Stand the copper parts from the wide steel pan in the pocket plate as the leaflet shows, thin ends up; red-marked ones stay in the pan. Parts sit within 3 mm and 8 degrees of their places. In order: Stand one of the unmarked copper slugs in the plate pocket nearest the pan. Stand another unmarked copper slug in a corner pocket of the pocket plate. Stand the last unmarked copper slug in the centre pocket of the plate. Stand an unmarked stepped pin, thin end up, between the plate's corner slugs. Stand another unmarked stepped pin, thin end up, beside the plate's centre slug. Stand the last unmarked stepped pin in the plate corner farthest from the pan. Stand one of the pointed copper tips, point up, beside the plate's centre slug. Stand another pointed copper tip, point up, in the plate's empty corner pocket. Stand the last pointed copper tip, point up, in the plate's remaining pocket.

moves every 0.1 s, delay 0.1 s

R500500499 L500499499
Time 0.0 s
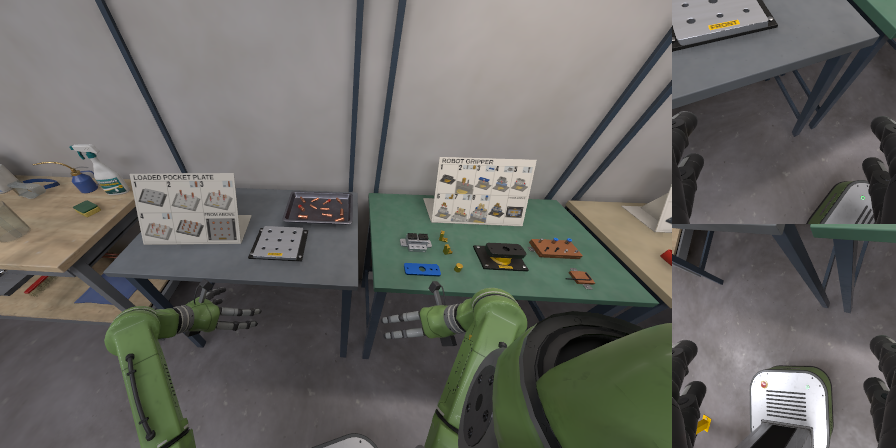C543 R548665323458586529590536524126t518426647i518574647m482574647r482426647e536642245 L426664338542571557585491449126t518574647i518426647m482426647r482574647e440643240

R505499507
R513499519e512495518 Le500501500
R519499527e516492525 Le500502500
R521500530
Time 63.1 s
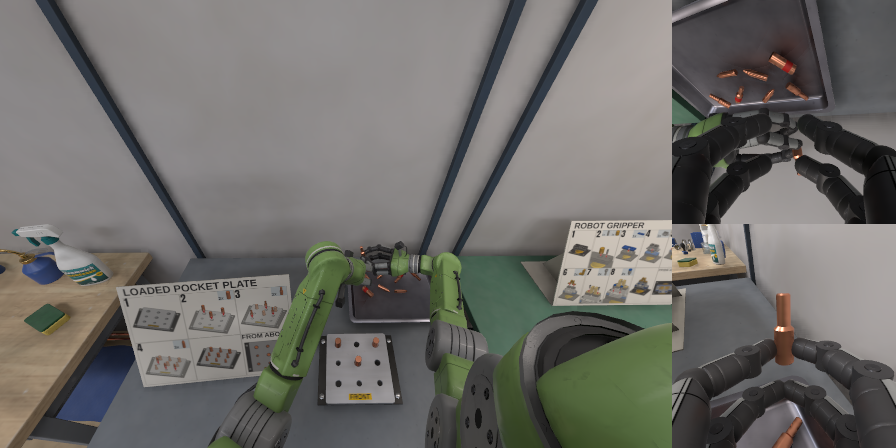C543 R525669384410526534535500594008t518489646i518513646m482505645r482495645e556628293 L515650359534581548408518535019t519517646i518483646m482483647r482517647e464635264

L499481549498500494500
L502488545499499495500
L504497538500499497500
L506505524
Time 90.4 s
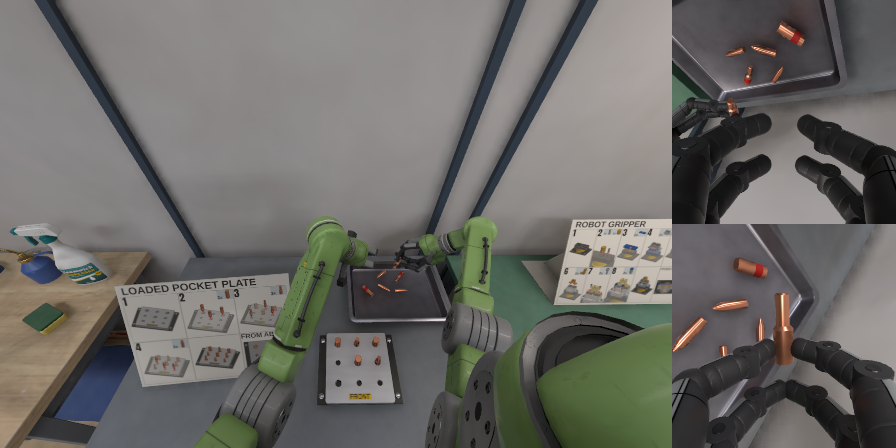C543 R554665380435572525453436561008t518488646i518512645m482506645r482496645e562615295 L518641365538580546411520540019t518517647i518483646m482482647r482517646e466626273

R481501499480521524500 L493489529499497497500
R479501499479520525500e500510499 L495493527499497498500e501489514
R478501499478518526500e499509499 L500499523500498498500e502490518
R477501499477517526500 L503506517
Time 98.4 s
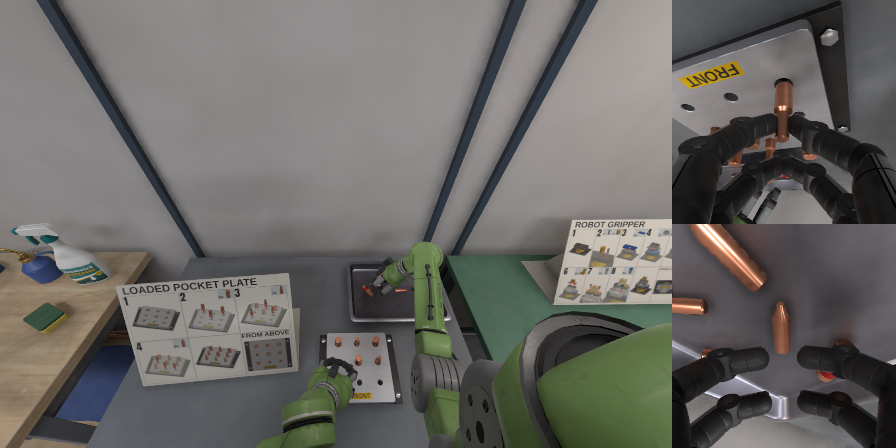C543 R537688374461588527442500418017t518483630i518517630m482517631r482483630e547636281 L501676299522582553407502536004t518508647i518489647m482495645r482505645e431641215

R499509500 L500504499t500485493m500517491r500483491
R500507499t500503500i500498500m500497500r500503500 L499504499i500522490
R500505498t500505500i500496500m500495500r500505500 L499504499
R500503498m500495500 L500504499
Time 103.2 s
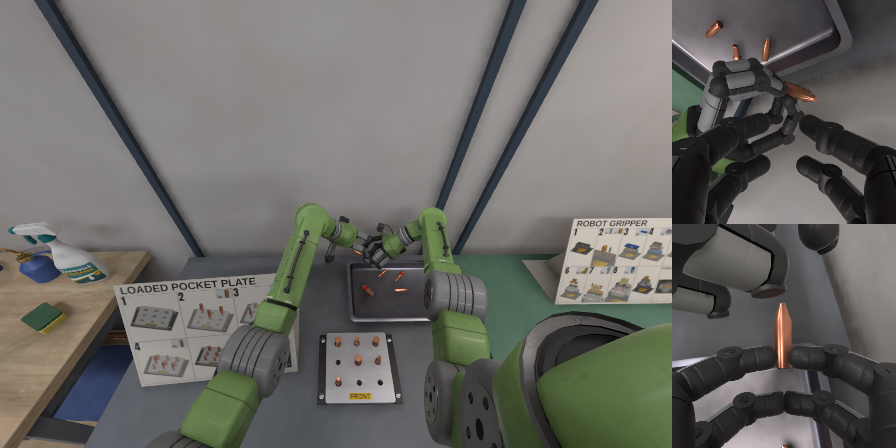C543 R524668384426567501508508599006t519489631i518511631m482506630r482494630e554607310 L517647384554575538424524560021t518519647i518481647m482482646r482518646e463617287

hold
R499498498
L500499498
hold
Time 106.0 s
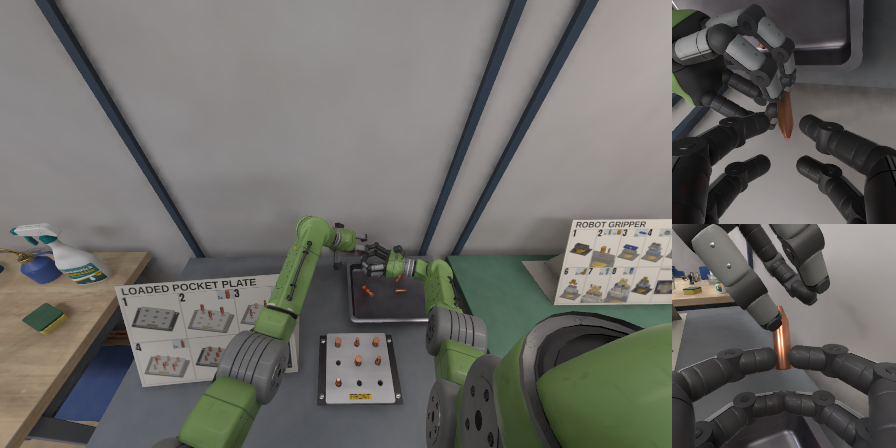C543 R521668385407508535535498594006t518489631i518511631m482506630r482494630e557625299 L517655388553571546415542532021t518519647i518481647m482482646r482518646e462619285

L503503502t500495500r500496500
L501501500500500500500t500495500i500506500m500505500r500496500
Lt500495500i500506500m500505500r500496500
Lt500499499i500501499m500505500r500496500
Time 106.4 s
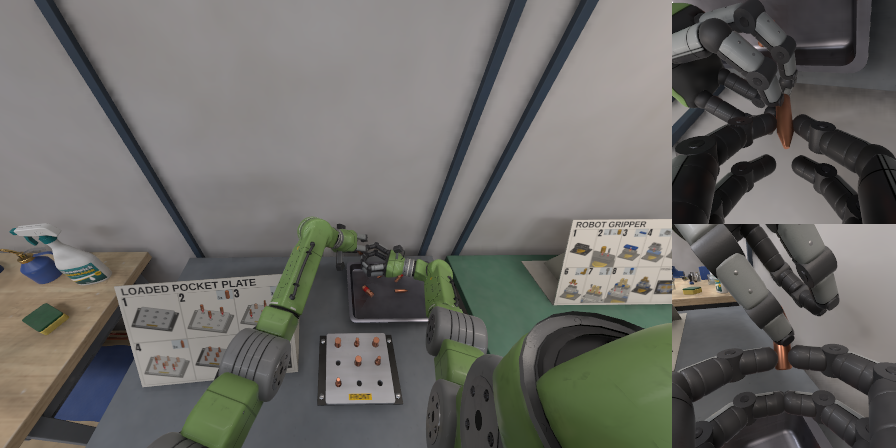C543 R521668385407508535535498594006t518489631i518511631m482506630r482494630e557625299 L518657389553571546415542532010t518513647i518487647m482487647r482514646e463619286

Lt500500499i500501499m500505500r500496500
Lm500505500r500496500
Lm500505500r500496500
Lr500495500
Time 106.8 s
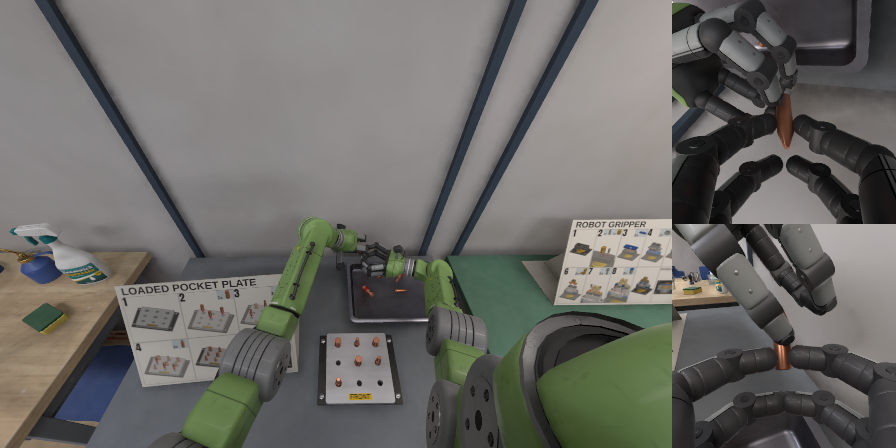C543 R521668385407508535535498594006t518489631i518511631m482506630r482494630e557625299 L518657389553571546415542532011t518514647i518487647m482493647r482509646e463619286

Lr500495500
Lt500495498i500508497m500507497r500494497
Lt500490496i500515494m500514493r500487493
Rt500503499i501494497m500496498r500504498 Lt500486494i500521490m500520488r500482489
Rt500501499i500498499m500498499r500502499 Lm500519489
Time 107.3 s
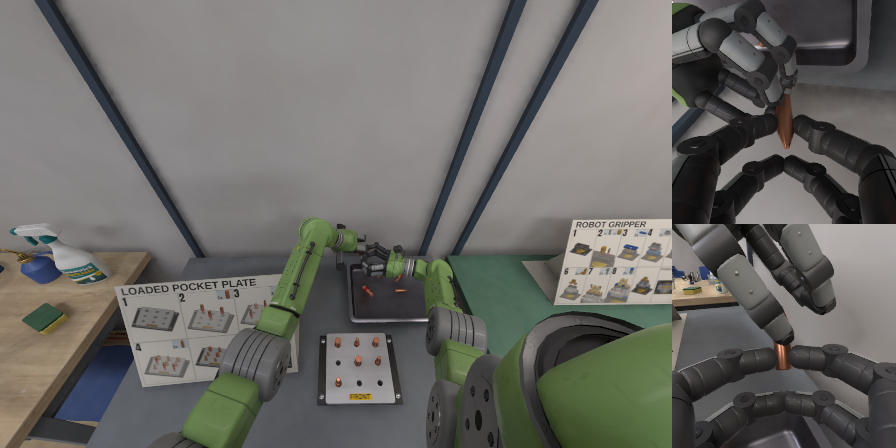C543 R521668385407508535535498594006t518489631i518511631m482506630r482494630e557625299 L518657389553571546415542532008t518513646i518489647m482495647r482506646e463619286

R500499498t500499500i500501500m500501500r500499500e500502500 Lm500519490
Ri500502500m500501500r500499500e500503500
Rt500498500i500503500m500502500r500498500
Rt500495500i500505500m500507500r500493500
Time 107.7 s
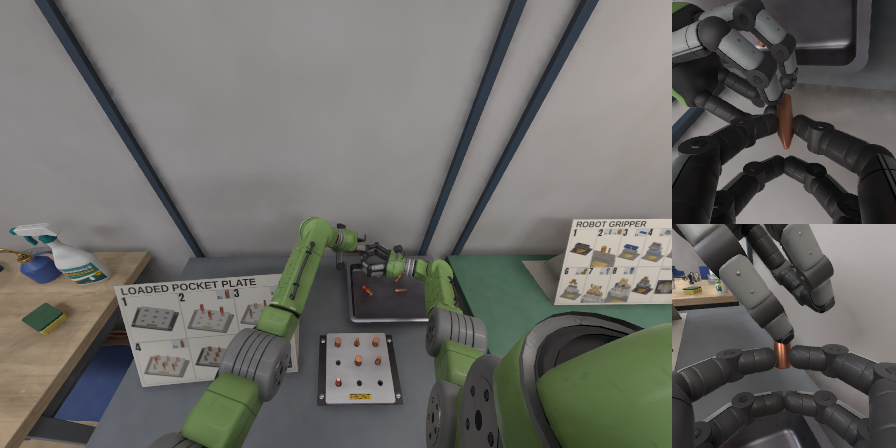C543 R521668385407508535535498594007t518488631i518511631m482507631r482493631e557626298 L518656389553571546415542532007t518512646i518489646m482496646r482506645e463619286

R500499498t500492500i500508500m500512500r500489500 L498499498
R506498496t501495500i500506500r500490500 L495499500
R513498493501500499500i500503499e505504497 L491498501e499497503
R522500490507499493500e507505494 L484498499
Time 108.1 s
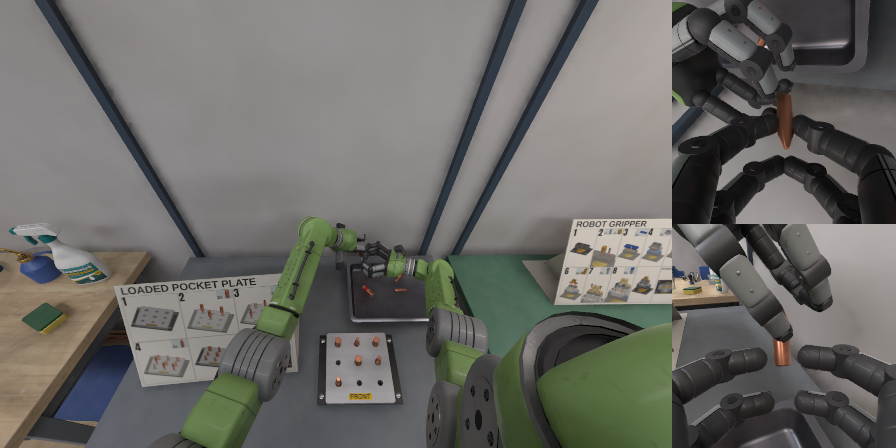C543 R522668385407508535535498594021t518481631i518518631m482517631r482483631e558625298 L518656389553571546415542532007t518512646i518489646m482496646r482506645e463619286

R527503489515497486500t500501500m500500499r500500499 L480498493
R524502492523495480500m500499500r500501500 L481499480500499502500
R516502495526493476500 L485501468500499503500
R512500497528491475500 L490502461501498504500
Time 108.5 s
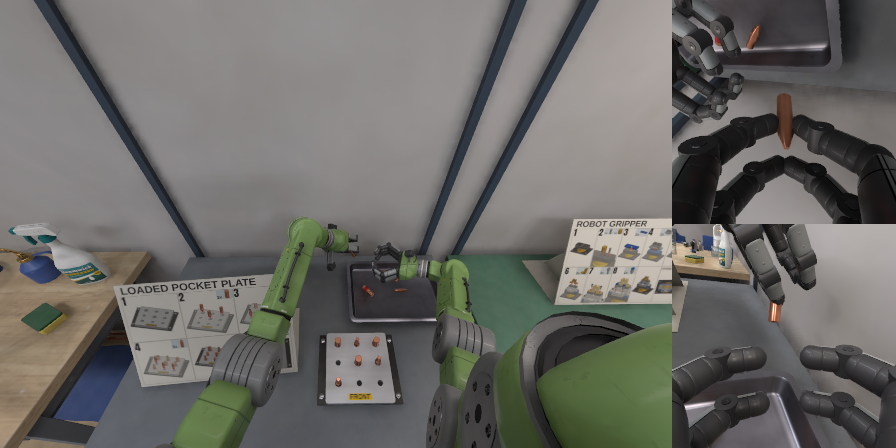C543 R532669381408518535530474592021t519481631i518519630m482519630r482481630e560627294 L511656386552572546415542531007t518512646i518489646m482496646r482506645e460621282

R510499497528490475500 L494502459501498506500
R509499498527488475500 L496503459501497507500
R508499498526486474500 L497503459501497507500
R507499498525485475500 L497504459501497507500
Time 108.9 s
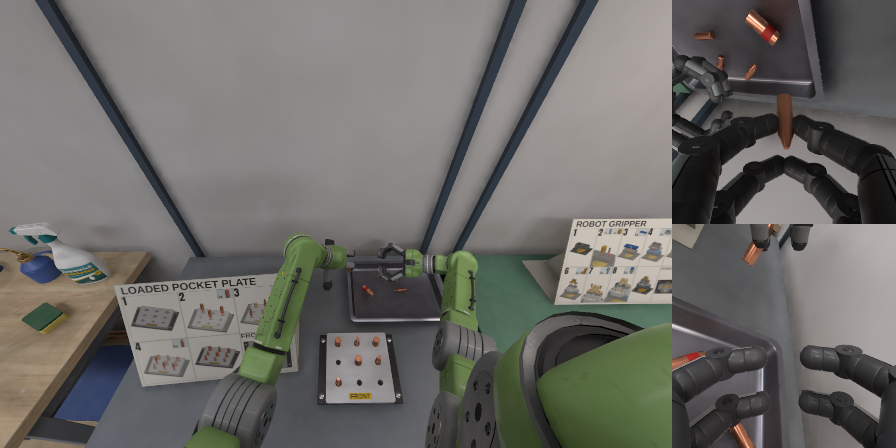C543 R537670381413537533501435576021t519482631i518519630m482518631r482482631e560628292 L507657371545575549411534529007t518512646i518489646m482496646r482506645e458628268

R506499497524483476500i500499500 L497503459501497507500
R505498497524481476500 L496503459500497507500
R504498497523480476500 L496503459500497507500
R504500496522479477500 L496504459501497507500
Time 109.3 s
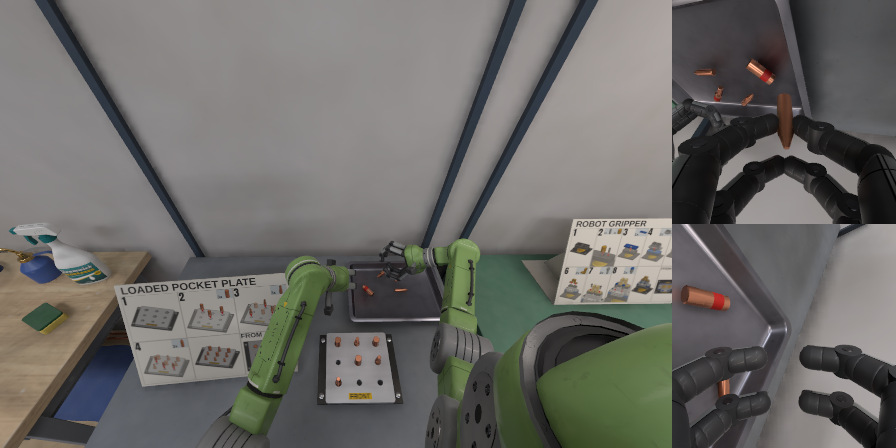C543 R540670380422555529460420544020t519482631i518518630m482518631r482482631e558629291 L505659355535578552407525525007t518512646i518489646m482496646r482506645e456633253

R503500495521477477500 L497504459501497507500
R502500494520475477500 L497504459500497507500
R502500494518474478500 L497503460500497507500
R502502494517473479500 L496504459500497508500
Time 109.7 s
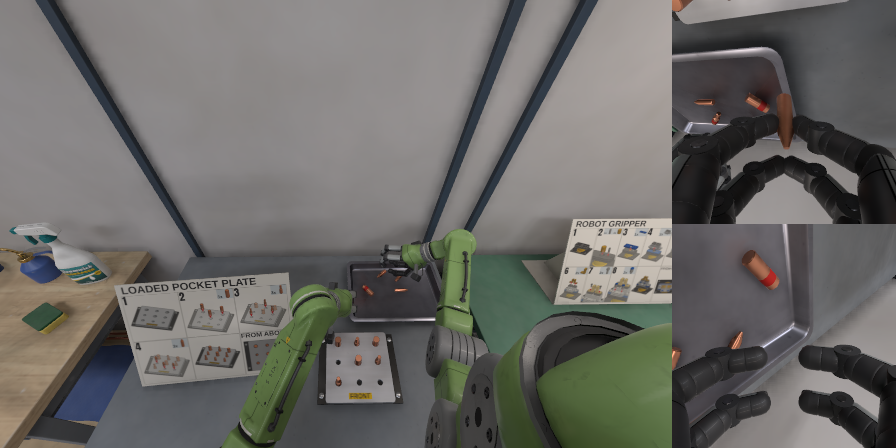C543 R542671379434571525427432502020t519482631i518518630m482518631r482482631e556630291 L504660339525580555404515521007t518512646i518489646m482496646r482506645e453635240

R501503494516472479500 L496504460501497508500
R500503493514471479500 L496507459500498507500
R501503492513470480500 L496510461500498506500
R501504492512469481500 L497514466500498504500
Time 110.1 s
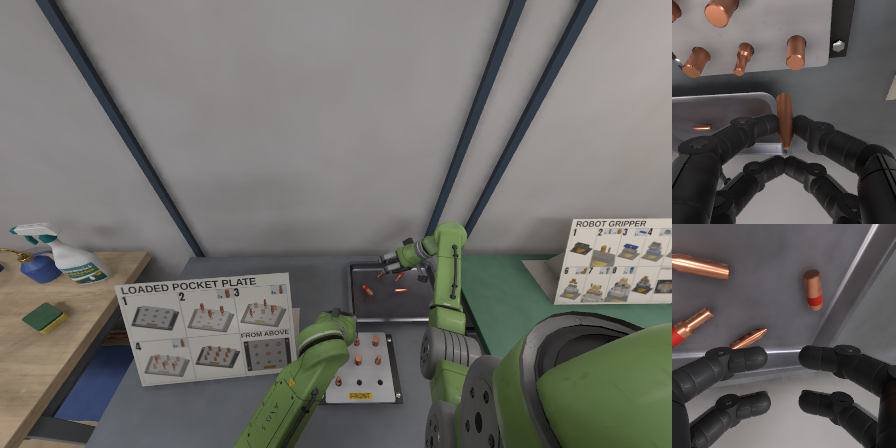C543 R543673377449584519419460457020t519482631i518518630m482518631r482482631e553631291 L502662322514582556402505518007t518512646i518489646m482496646r482506645e447635230

R501506491510468481500 L498519473500499503500
R502506491508467481500 L498521483500499502500
R502506491507466482500 L499521491
R503507490505466483500 L500518496
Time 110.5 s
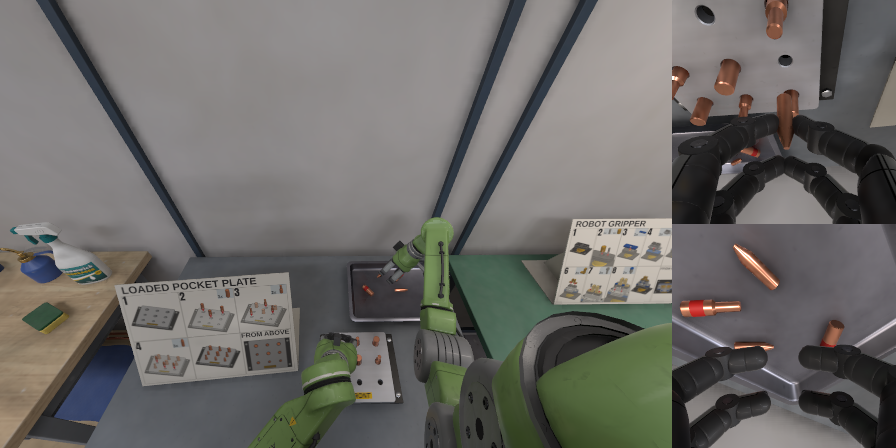C543 R545675373466593513441489420020t519482631i518518630m482518631r482482631e550633292 L500669312509582557401500515007t518512646i518489646m482496646r482506645e441636224

R504508489504465483500 L500515498
R504509489502465484500 L500511499
R505510489500465485500 L499507499
R506514489498467486500
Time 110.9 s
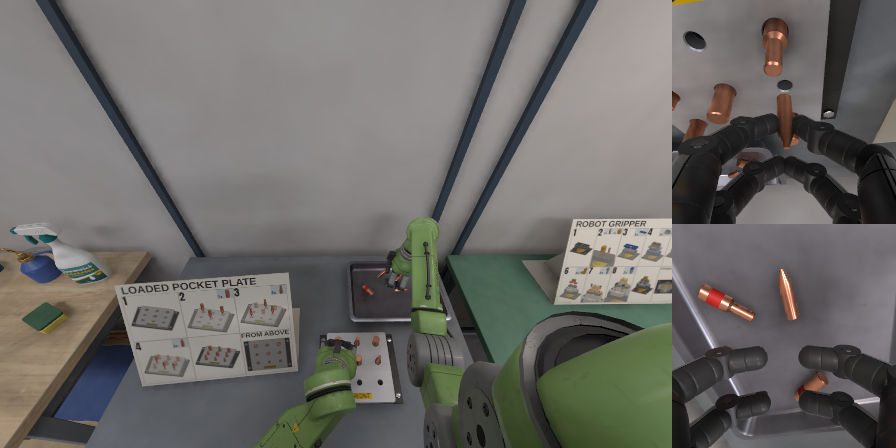C543 R547679369484599506486504401020t519482631i518518630m482518631r482482631e547635291 L500676311508582557401500515007t518512646i518489646m482496646r482506645e440637223

R506518490498471488500e496503499 Le501505500
R504517494499481493500
R502513497500492497500
R500507498
